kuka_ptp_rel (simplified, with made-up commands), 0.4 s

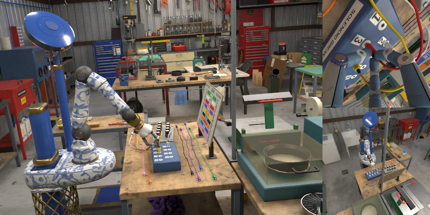R joints 8 5 -2 138 88 16 -110, 496 -9 1003, 61 16 -78, 74 24 63, 6, tips 0 -18 147, 8 0 143, -7 0 142. Torso joints 542. Base. Camera 471 -1662 1685, 3 96 -27, 100 -6 -7

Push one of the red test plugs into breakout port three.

PTP_REL {A1 0.23, A2 1.52, A3 -0.05, A4 0.47, A5 6.77, A6 0.28, A7 -7.23}
GRIP(9.4)
